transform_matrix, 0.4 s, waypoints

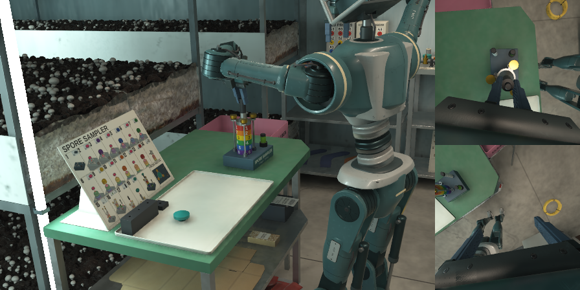R 353 -325 1316, 0 0 -100, 0 -100 0, 110. L 512 63 1121, 1 -31 -95, -100 -2 -1, 22. Base. Camera -866 1485 1653, 69 -64 -34, -69 -72 -6
right matrix: 1.000 0.001 -0.001 0.353 0.001 -1.000 0.001 -0.325 -0.001 -0.001 -1.000 1.316; gripper: 0.110
left matrix: 0.016 -1.000 0.012 0.512 -0.952 -0.019 -0.307 0.063 0.307 -0.006 -0.952 1.121; gripper: 0.022
base: 0.000 0.000 0.000

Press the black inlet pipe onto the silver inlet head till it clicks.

right matrix: 1.000 0.001 -0.001 0.354 0.001 -1.000 0.001 -0.325 -0.001 -0.001 -1.000 1.315
left matrix: 0.016 -1.000 0.010 0.513 -0.952 -0.019 -0.305 0.061 0.306 -0.004 -0.952 1.105; gripper: 0.000
